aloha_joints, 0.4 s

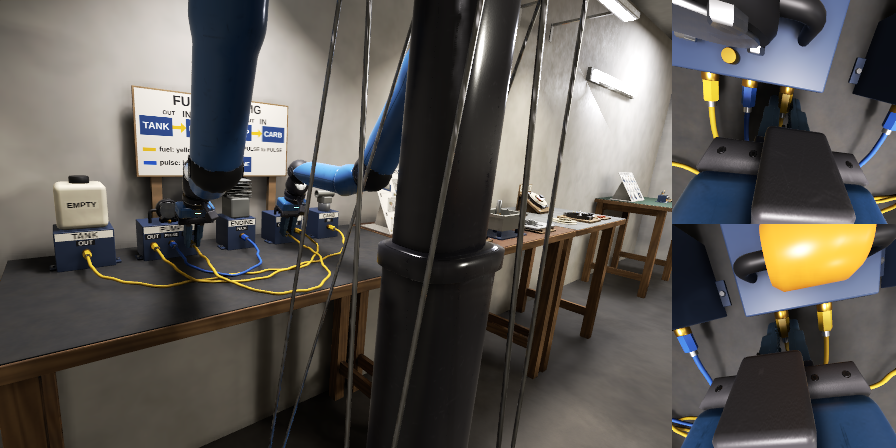R joints -3 22 69 -1 -73 3, 646 -193 914, 33 0 -94, 0 -100 0, 17. L joints -11 25 66 -4 -73 12, 644 120 913, 32 1 -95, 1 -100 0, 17. Torso joints 808. Base. Camera -409 412 1206, 77 -60 -21, -60 -80 6
[-0.193, 0.429, 1.156, -0.070, -1.271, 0.209, 0.18, -0.046, 0.393, 1.213, -0.018, -1.266, 0.047, 0.18, 0.808, 0.000, 0.000, 0.000]

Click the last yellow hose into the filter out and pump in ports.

[-0.193, 0.425, 1.165, -0.070, -1.275, 0.208, 0.34, -0.047, 0.392, 1.216, -0.018, -1.269, 0.047, 0.34, 0.808, 0.000, 0.000, 0.000]
